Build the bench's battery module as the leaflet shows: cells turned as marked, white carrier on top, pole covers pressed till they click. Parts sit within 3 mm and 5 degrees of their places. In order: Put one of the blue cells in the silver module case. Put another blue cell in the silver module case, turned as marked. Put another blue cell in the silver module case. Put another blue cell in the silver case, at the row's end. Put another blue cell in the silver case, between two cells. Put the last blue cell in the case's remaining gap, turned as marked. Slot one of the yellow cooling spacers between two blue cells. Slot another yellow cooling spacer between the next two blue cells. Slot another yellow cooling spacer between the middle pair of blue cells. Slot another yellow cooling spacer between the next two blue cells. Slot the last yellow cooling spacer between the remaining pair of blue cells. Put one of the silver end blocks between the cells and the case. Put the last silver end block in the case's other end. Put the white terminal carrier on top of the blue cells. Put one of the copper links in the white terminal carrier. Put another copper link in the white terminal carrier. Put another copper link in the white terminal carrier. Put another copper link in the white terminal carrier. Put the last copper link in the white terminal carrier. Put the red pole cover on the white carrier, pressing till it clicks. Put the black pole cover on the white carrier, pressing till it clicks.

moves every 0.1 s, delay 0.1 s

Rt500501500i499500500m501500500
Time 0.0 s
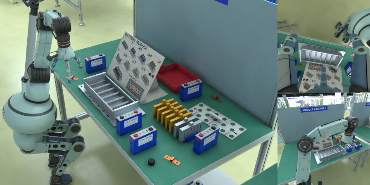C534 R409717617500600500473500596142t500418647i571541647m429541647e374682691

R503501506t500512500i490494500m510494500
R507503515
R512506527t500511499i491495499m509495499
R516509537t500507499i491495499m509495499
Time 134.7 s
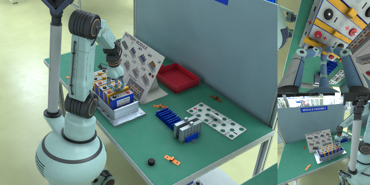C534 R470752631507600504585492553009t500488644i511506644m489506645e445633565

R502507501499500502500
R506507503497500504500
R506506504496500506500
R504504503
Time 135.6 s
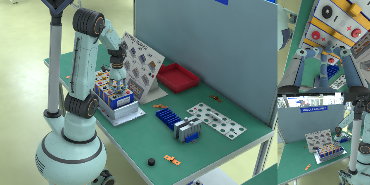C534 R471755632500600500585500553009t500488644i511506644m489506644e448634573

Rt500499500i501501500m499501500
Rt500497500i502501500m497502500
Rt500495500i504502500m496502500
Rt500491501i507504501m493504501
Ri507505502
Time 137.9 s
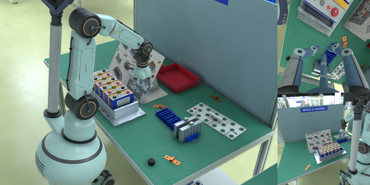C534 R505743612499600500584501554022t500481647i516509647m484509647e445633571

R545505475
R545506475
R546507474
R546508473
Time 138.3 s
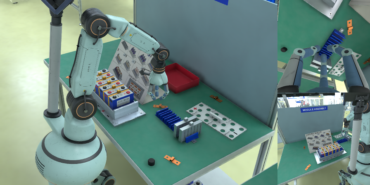C534 R524744601499600500584501554022t500481647i517509647m484510647e456636575

R544510475
R544512475
R540513477
R535514480
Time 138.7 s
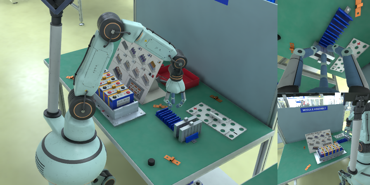C534 R544748589499600500584501554022t500481647i517509647m483510647e471641577

R525515486
R516514491
R507509496
R502503499
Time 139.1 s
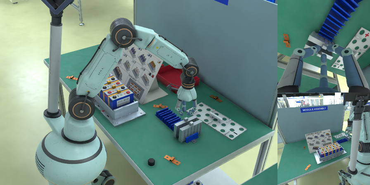C534 R555754582499600500584501554022t500481647i517509647m483510647e482647576

hold
hold
R500506501
R500511501
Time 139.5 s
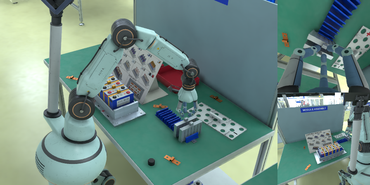C534 R556755582500600500584500554022t500481647i517509647m483510647e482647576

R500512500
R500511500t500501500i499500500m501499500
R500511500t500505498i494497497m506496497
R500511500t500501500i499500500m501499500
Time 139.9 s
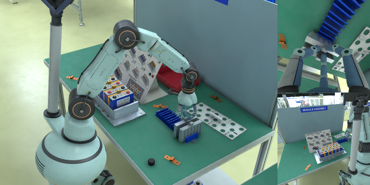C534 R556761582500600500584500554021t500481647i516509647m484509647e485649576

R500507500t500506498i493496497m507496497
Rt500509496i488493494m512493494
Rt500513494i484491491m516491491
Rt500508496i488493493m513493493
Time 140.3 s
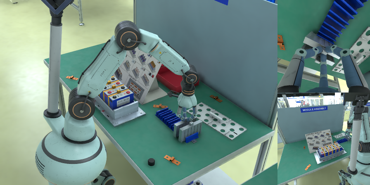C534 R556763582500600500584500554010t500488645i512506645m488506645e486650577

Ri488494493
Rm513495492
Ri487495493
Rt500507496m514495492
Rt500508496i486495492
hold
R500494500i485494492m515494492
R500484500t500508495i485494491m515494491
R499473501
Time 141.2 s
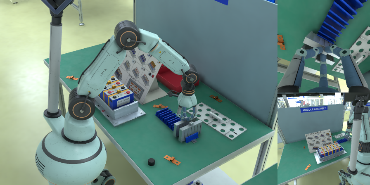C534 R556762582500600500584500554008t500489644i511505645m488505645e486649577

R496466502m516494491
R489464509t500508496
R480466518
R471469525
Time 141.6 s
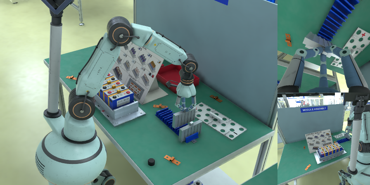C534 R553747585500600500585500553008t500489644i511505644m489505645e478645576

R465475530i484494491
R463479532
R462481533
R461483535i484495491
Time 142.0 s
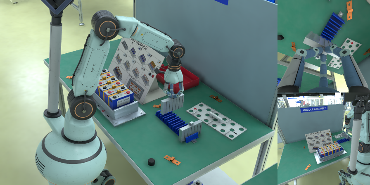C534 R538737598501600499584500553008t500489644i511505644m488505645e464638577

R461486534
R460487535501500501500m516495491
R459488535
R459490535
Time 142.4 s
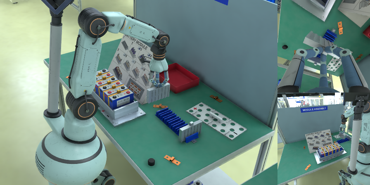C534 R521731613501600499585500553008t500489644i511506644m488505645e452635575

R459490536
R459491536t500507496
R459492536m517495490
R460493536501500502500
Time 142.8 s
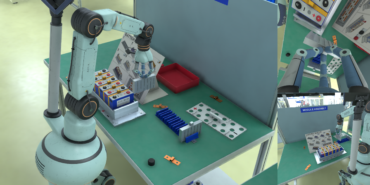C534 R503728629501600499585500553008t500489644i511506644m489506645e447634571

R460493536
R460495536
R459496536
R459496536
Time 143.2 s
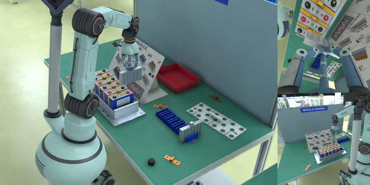C534 R485725645500600499585500553008t500489644i511506644m489506645e447634572

R459496535501500501500
R458498537i483495490
R458499537
R459500537
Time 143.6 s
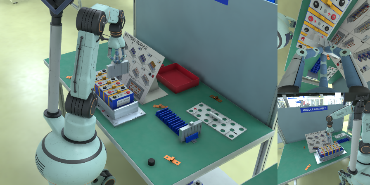C534 R468724661500600500585500553008t500489644i511506644m489506645e449635579

R459500537
R458502536501500501500
R459505536
R460507535
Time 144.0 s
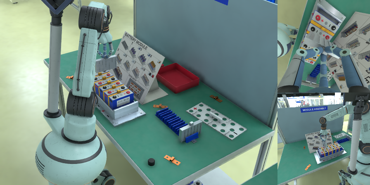C534 R450725676500600500585500553008t500489644i511506644m489506645e448638591

R464510532
R471513525501500501500
R481515517
R491512508t500506497
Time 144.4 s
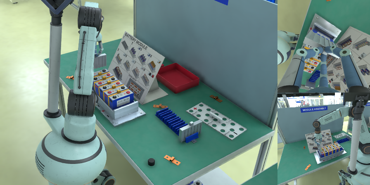C534 R436730689500600500585500553008t500489644i511506644m489506645e444643605

R497505503m518495490
R499500500
hold
Ri483496490
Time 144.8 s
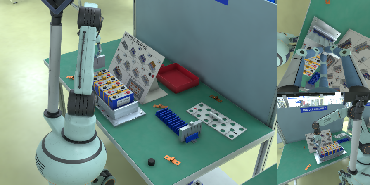C534 R434733690499600501585500553008t500489644i511506644m489506645e444644608

R499499500501500498500
R498501499502500494500
R496506498503500492500
R496514497503500493500
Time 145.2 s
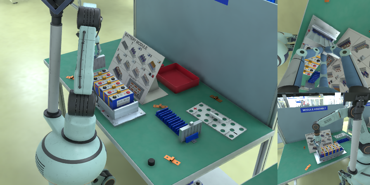C534 R434733690503600502585496553008t500489644i511506644m489506645e443644607

R498523498503500495500
R499528499i482495490
R499528500
R500523500
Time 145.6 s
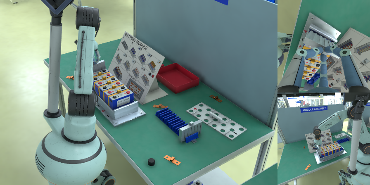C534 R433744690511599506584488553008t500489644i511506644m489506645e441644609

R499517498m518495489
R497512497
R496508497500500501500
R499506500499500502500t500505497
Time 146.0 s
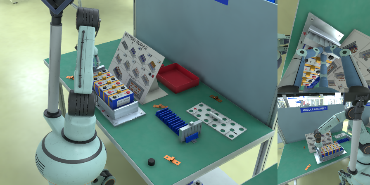C534 R432752689511599506584488553008t500489644i511506644m489506645e441646612

R504506502497500503500
R507506504496500505500
R506504503497500505500
R502501501499500503500m519495489
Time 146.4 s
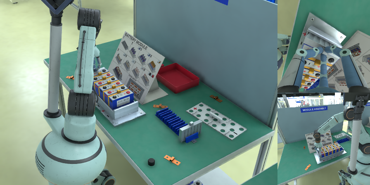C534 R434755690506600502584494553008t500489644i511506644m489506645e442648615

R500499500t500505498
Ri482495489
hold
R500500500t500502499i490498495m510498495
Rt500500499i500500501m501500500
Rt500498500i502501500m498501500
Rt500496500i503502500m497502500
Rt500493501i505504500m495504500
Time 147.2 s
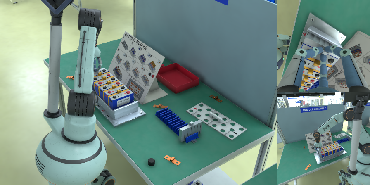C534 R434755690503600501585496553011t500488644i512506645m487506645e443649616

Rt500492502i507505501m493505501
Rt500493502m495504502
Ri503502501m497502501
Rt500497501i501501501
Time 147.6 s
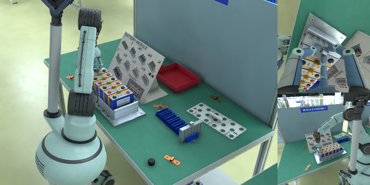C534 R434755690503600501585496553024t500481645i518510645m482510646e443649616

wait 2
R500499500
R500493500t500502499i498499499m502499499
R501485499t500507498i492495497m508496497
R507479494t500502499i497498499m502499499
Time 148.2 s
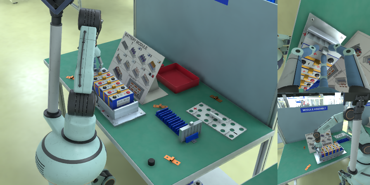C534 R434754690503600501585496553029t500477646i520511646m481511646e443648615

R515475487t500506498i492495497m508496497
R524478478t500499501i501500501m499500501
R532481471t500505498i494497497m506496497
R538486466499500500500t500499501i501501501m498501501
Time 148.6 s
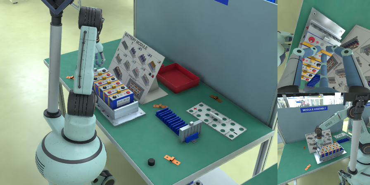C534 R440744685503600502584496553016t500483645i513507644m487508644e445644606

R540490464t500505498i493496497m506496498
R540493465499500500500t500499501i501501501m498501502
R539495466t500504499i495497498m505497498
R539497465t500496502i507504503m494503503
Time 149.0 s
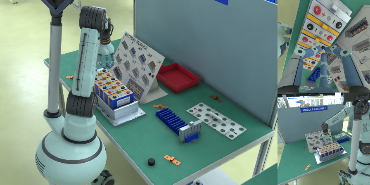C534 R457739669503600501584497553010t500485644i510506643m489506644e450638591

R540499464
R541500464
R540500465t500498501
R540501465499500500500
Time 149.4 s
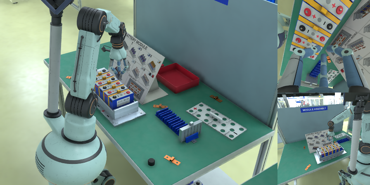C534 R474738653502600501584497553020t500482646i516509646m484509646e450635579

R541502464
R540503465
R541503464
R541504464
